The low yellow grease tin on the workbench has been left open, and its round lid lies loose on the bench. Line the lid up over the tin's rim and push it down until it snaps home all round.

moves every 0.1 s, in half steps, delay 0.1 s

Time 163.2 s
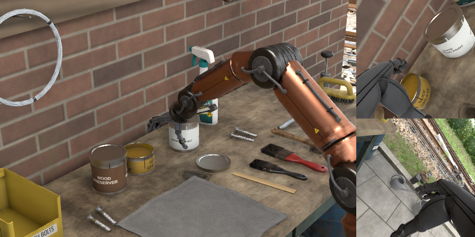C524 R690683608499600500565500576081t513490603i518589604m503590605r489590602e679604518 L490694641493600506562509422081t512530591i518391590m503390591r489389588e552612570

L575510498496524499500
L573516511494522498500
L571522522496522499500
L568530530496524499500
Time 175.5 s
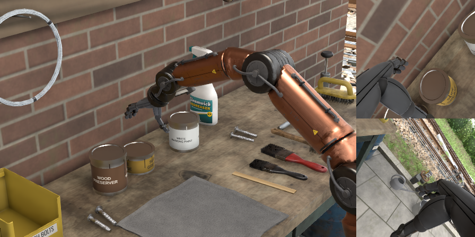C524 R690683608499600500565500576081t513490603i518589604m503590605r489590602e679604518 L475679637497600505572506431081t513532589i518390589m503389591r490389588e549613569

L513490487
hold
hold
hold
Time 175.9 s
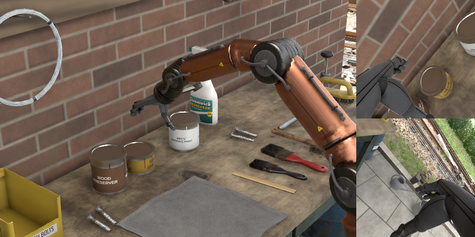C524 R690683608499600500565500576081t513490603i518589604m503590605r489590602e679604518 L478676633497600505572505431081t513532589i518390589m503389591r490389588e552608566

hold
hold
hold
hold
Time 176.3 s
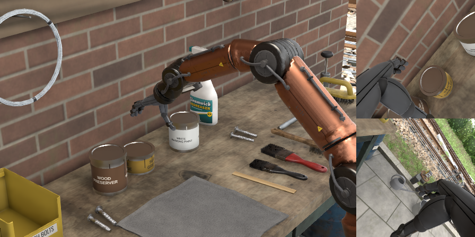C524 R690683608499600500565500576081t513490603i518589604m503590605r489590602e679604518 L478677633497600505572505431081t513532589i518390589m503389591r490389588e552608566

hold
hold
hold
hold
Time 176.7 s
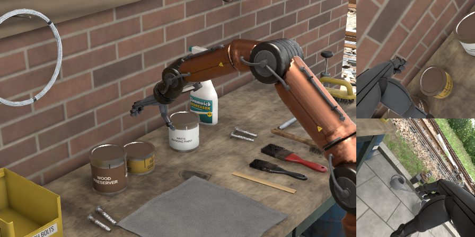C524 R690683608499600500565500576081t513490603i518589604m503590605r489590602e679604518 L478677633497600505572505431081t513532589i518390589m503389591r490389588e552608566

done
